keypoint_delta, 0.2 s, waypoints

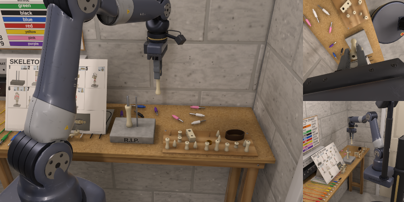R 19 406 893, 1 100 0, -24 0 -97, 18. Base. Camera 674, 0 50 87, 100 1 0

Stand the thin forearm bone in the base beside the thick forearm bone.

R455488506496501481502501516 B500500500
